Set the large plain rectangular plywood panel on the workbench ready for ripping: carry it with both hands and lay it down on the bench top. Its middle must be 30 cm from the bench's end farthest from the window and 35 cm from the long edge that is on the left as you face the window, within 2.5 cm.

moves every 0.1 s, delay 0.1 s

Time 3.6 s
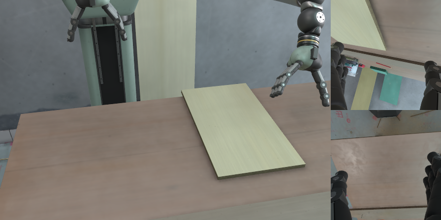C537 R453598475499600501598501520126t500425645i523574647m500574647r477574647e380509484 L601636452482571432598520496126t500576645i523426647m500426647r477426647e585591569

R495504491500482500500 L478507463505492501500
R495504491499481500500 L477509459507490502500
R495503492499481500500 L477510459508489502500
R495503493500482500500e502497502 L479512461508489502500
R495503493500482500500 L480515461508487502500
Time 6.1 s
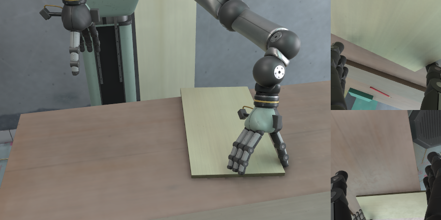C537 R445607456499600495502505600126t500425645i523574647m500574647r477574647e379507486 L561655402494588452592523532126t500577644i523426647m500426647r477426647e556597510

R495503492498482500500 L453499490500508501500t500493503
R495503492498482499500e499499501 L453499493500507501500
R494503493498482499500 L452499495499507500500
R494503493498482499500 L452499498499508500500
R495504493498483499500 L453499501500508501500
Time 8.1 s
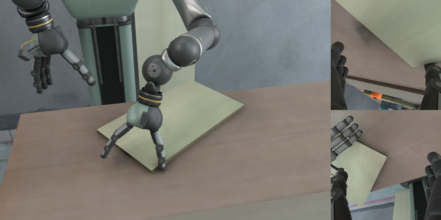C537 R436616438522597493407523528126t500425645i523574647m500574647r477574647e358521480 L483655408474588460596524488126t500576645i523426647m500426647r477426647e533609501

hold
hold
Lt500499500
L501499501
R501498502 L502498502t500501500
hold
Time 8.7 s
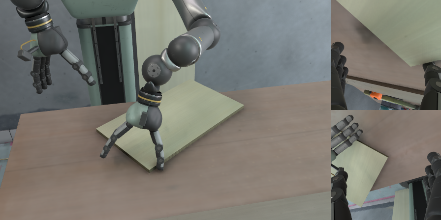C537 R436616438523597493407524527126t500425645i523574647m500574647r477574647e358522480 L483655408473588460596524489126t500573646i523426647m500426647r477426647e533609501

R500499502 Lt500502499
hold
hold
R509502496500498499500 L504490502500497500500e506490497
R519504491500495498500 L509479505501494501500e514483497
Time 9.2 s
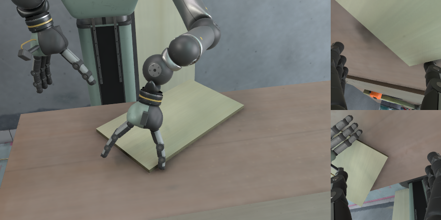C537 R437616438523597494407524527126t500425645i523574647m500574647r477574647e358521480 L483654409474588460596524489126t500575645i523426647m500426647r477426647e533609501

R530507487501491496500 L519473516502491502500e526481503
R537510485502488494500 L526474530503489503500e538480512
R537510487501486493500 L529479538503489503500e544479519
R533510489501485492500 L530483543503489503500e545478524
R526509492501484492500 L529487545503490503500e544477528
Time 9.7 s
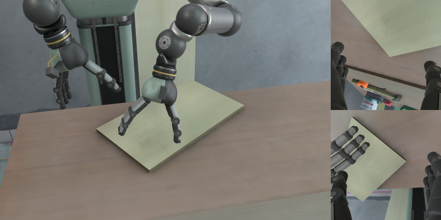C537 R454621431532595502406532508126t500425645i523574647m500574647r477574647e369527473 L495642421478588458596528508126t500575645i523426647m500426647r477426647e550599506

R522509494501484492500 L528490545503490503500e542474531
R519510495502485492500 L528493546503490503500e541470535
R517510496502485492500 L528495546503490503500e536470537
R515510497502485492500 L528496546503491503500e533471541
R514510498501485492500 L528497546503491503500e528471542
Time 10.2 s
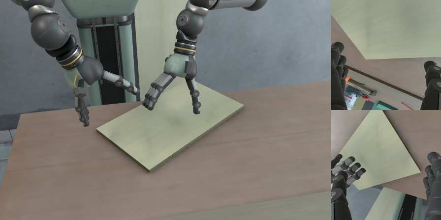C537 R466626428543589516413545483126t500425645i523574647m500574647r477574647e378535468 L510638445481589458591532527126t500575645i523426647m500426647r477426647e572585524

R511512499501485493500 L527500545503491503500e524481545
R509513499502485493500 L527501545503490503500e519489546
R509513500502485492500 L527503546503490502500
R507514501502485492500 L526505544503491502500
R505516501502485492500 L525509544503491503500
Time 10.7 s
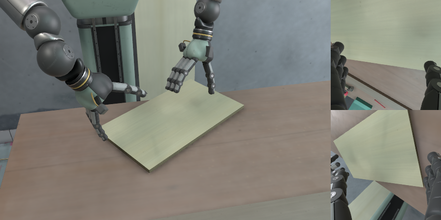C537 R472633427548582532428558462126t500425645i523574647m500574647r477574647e387544465 L525639470484590458582535544126t500575645i523426647m500426647r477426647e585575550

R505519502501486493500 L525512543503490503500
R504520503501487494500 L521515536503491502500
R502519503501490495500 L515517528502493502500
R502519502501494496500 L509518518501496501500
R502516502 L503515510
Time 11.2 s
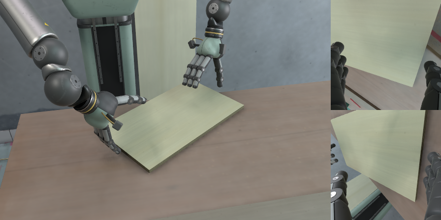C537 R474642428548575545445566449126t500425645i523574647m500574647r477574647e396556463 L536646488486591460573537558126t500575645i523426647m500426647r477426647e588570576

R502511502 L500512504
R501507502 L499508502
R500503502 L498504501
hold
R499500501
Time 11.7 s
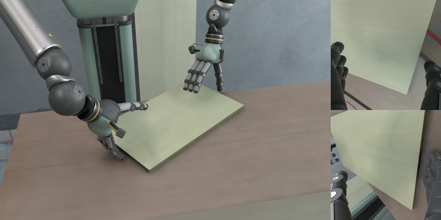C537 R476648429548575546446567448126t500425645i523574647m500574647r477574647e399561463 L537652490486591460572537559126t500575645i523426647m500426647r477426647e588570578

hold
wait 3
Rr500501500 L497498500
hold
hold
Rr500502499
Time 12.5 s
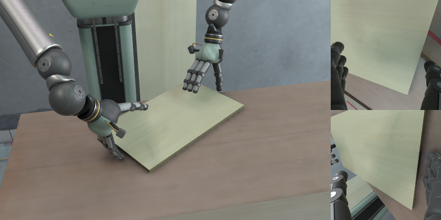C537 R476648428548575546446566448126t500425645i523574647m500574647r477573647e399561463 L537652490486591460572537559126t500575645i523426647m500426647r477426647e588570578

hold
R501501503 L497500499
R504502506 L493499496500499500500
R508503510r500502499 L489500492
R512504514 L487502488
R514504516501499499500r500498501 L486503487
R514504516 L485503487t500496502
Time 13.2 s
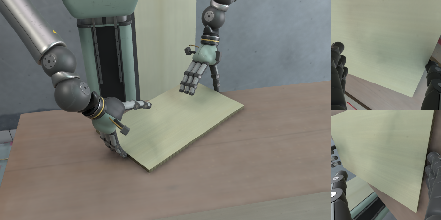C537 R478648431547576545445565447126t500425645i523575646m500575646r477578645e400560463 L533653487487591460572536559126t500579643i523426647m500426647r477426647e588573572

R514504517i500495502m500495502r500494502 L486503487t500490505
R512504516i500491504m500491504r500490504 L488502489t500483509
R511504515i500487506m500487506r500486506 L489501491498501503500t500476513
Ri500484507m500483507r500483507 Lt500470516
Ri500481508m500481508r500481508 Lt500465518
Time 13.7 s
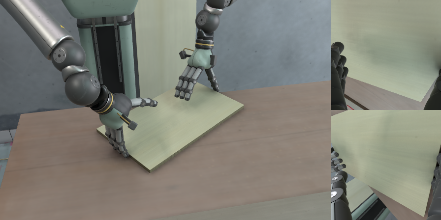C537 R482648433545578543443562446126t500424645i523585641m500585641r477585641e401558464 L530654484490592463572533561126t500596633i523426647m500426647r477426647e587576563

R508503513i500479509m500478509r500478509 Lt500460518
R508502513i500477509m500477509r500476510 Lt500457518
R508499513i500475509m500475510r500474510 L491498493t500454518
R508495513i500474509m500473510r500473510 L491494493t500451518
R508491513i500473509m500472510r500472510 L491489493t500451517
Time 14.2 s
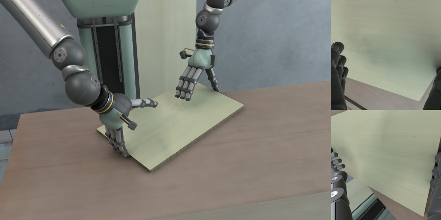C537 R481648433545579542443561446126t500424645i523583642m500583642r477583642e401557464 L531654484490593464573531561126t500592635i523426647m500426647r477426647e587576563

R508483513i500472510m500471510r500470510 L490480493t500451516
R508475514i500471510m500470510r500469510 L490469494
R509471515i500470509m500469509r500469510 L490465494
R510473515i500471508m500470508r500469509 L490468492
R510480515i500471508m500470508r500469509 L490476491t500454514
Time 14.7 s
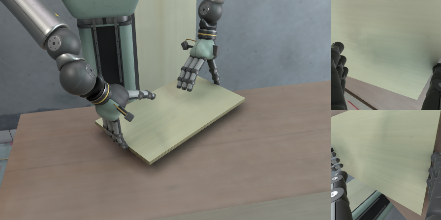C537 R480639432545579542443562446126t500424645i523577645m500578645r477578645e398551464 L531645485489592463572533561126t500588639i523426647m500426647r477426647e588573566

Rm500470508r500469508 L490486491
R511497515i500472507
Rm500471507r500470507
Rr500470507 L488495491
R509497513r500470507 L486494488
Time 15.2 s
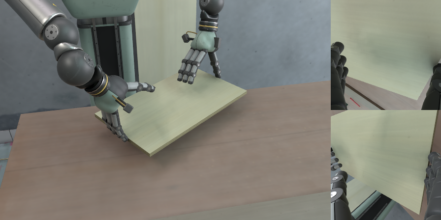C537 R480635432545579542443562446126t500424645i523574647m500575646r477575646e398549465 L532640485489592463572533561126t500588638i523426647m500426647r477426647e588572566

R506496508 L484493482t500453514
R501494501505499494500 L481491474496503502500
R496494496505501494500 L478490465496505502500
R490493491505504495500 L475489457496507503500t500453514
R485493489505506495500r500470506 L474489450496510504500e490505458
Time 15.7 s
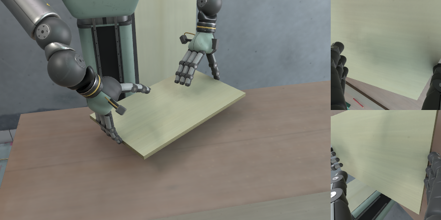C537 R476633426546579541442562447126t500424645i523574647m500574647r477575647e396549464 L529638479489593464574532560126t500588638i523426647m500426647r477426647e587574556

R482494488505508494500r500469506 L474489445496512504500t500452514e487498455
R481495489505510494500 L474490443495514503500e485499456
R482496490505510494500 L473492443495515503500e482501456
R484497491504510494500m500472506 L473494443496515504500
R486499491503511494500 L472495443496515504500
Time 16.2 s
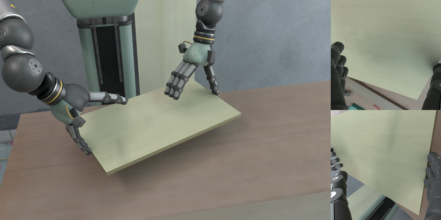C537 R460631413553578532433562460126t500424645i523574647m500574647r477574646e385548464 L523636455482593467583532545126t500588638i523426647m500426647r477426647e580574535

R488500492503511494500 L471496444496515504500
R489501492504511493500r500470507 L470498446496515504500t500451514
R490503491503511493500i500475506 L468500447496515504500e466493456
R492505490502509493500 L467501448496514504500e462490456
R494507488502508492500 L467504449497513504500e455495457
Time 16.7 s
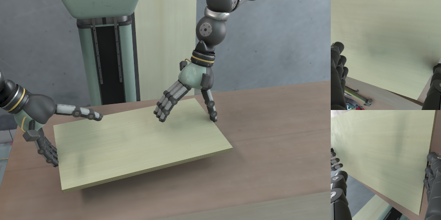C537 R445633402559579518425561477126t500424645i523573647m500573647r477574646e373550464 L516638428474592472591533524126t500588638i523426647m500426647r477426647e567573514

R497511486502506492500i500476506 L466509455497511504500e454499461
R500515485502503493500m500473506 L466513461497508504500e455503467
R506516489 L469513472t500451513e463507477
R511516495 L472513482e471511483
R515513500m500474506r500471507 L475512490
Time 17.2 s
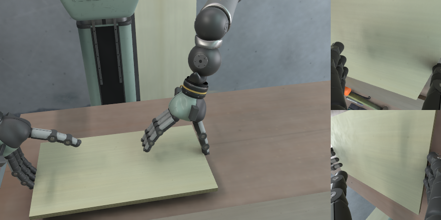C537 R434641390561579511423562487126t500424645i523573647m500573647r477574647e373559463 L509646407471593476594533513126t500587639i523426647m500426647r477426647e547571497

R518512506i500477506 L478511495
R520508508 L480507497
R520506509 L480506498t500452512
R520504509 L480503498t500452512
hold
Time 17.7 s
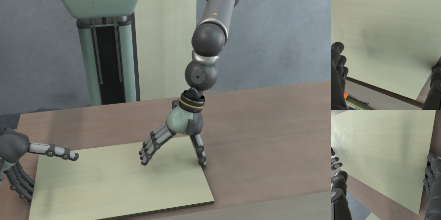C537 R433649388561579511422562486126t500424645i523573647m500573647r477574647e377566462 L508653405472593475594532513126t500586639i523426647m500426647r477426647e543575495

Ri500478506
R521499508m500475507
hold
R517498508501498492500r500472507 L484499499
R510497507500498492500i500478505m500475506 L494496501
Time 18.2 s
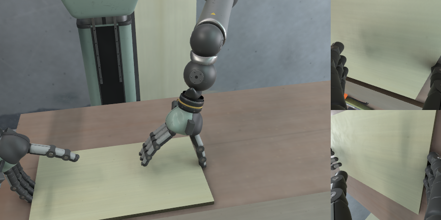C537 R433649388560579511422561486126t500424645i523573647m500573647r477574647e378567462 L508654405473593475594531513126t500585640i523426647m500426647r477426647e543575495

R502495505499498492500i500479505 L505494503
R495493504499499493500m500478505r500475505 L515493505
R488488503498499494500i500486503m500483504r500480504 L521489506498502505500t500464507
R482480503496499495500i500493502m500490502r500487502 L522481507t500474504
R479470506496500496500i500502500m500497500r500495501 L519470511t500486502
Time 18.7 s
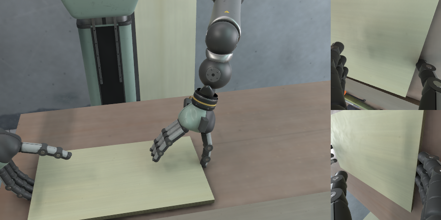C537 R428647388564576510425564484115t500424645i523558651m500558652r477557652e371565463 L516652407469592475593535511113t500557650i523426647m500426647r477426647e549574498

R478460512496501497500i500515496m500516496r500517496 L514461517t500519497
R481453519497500498500i500517496m500520495r500522495e465470515 L507453521t500529494
R486453525i500514496m500517495r500519495e468473516 L502454526t500528493e519476517
R491462524500500500500r500511496e476479515 L500462526t500518495e517473516
R494474518m500504498 L499475520e509477511
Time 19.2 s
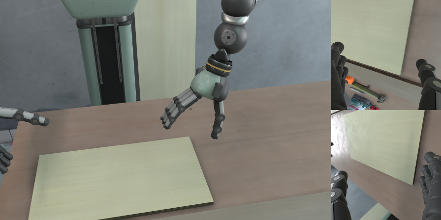C537 R419627396567574505428566479126t500424645i523571648m500570648r477569649e351550470 L521631415467591474593537510123t500566648i523426647m500426647r477426647e560565507

R496486511i500501499 L499486512e504486506
R499494505
L501499501
hold
L500499502
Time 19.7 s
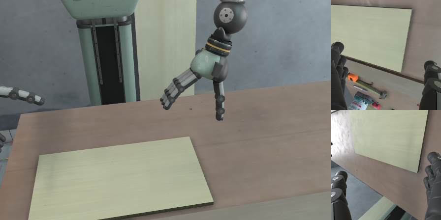C537 R417620401567574505428566480126t500424645i523574647m500574647r477574647e346545474 L521624421467591474592537510126t500576645i523426647m500426647r477426647e564559511

hold
hold
L500500502
R500499501 L500500503
hold
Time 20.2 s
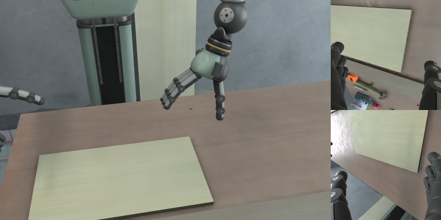C537 R417620401567574505428566480126t500424645i523574647m500574646r477574647e346545474 L521624421467591474592537510126t500576645i523426647m500426647r477426647e564559511

hold
L500499501
hold
hold
hold
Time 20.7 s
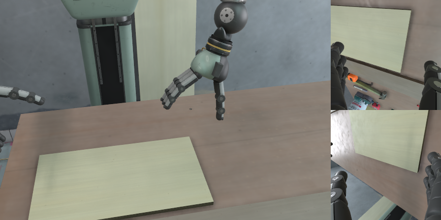C537 R417620401567574505428566480126t500424645i523574647m500574646r477574647e346545474 L521624421466591474592537510126t500576645i523426647m500426647r477426647e564559512

hold
hold
hold
hold
hold
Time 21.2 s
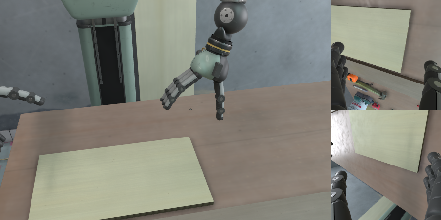C537 R417620401567574505428566480126t500424645i523574647m500574646r477574647e346545474 L521624421466591474592537510126t500576645i523426647m500426647r477426647e564559512

done
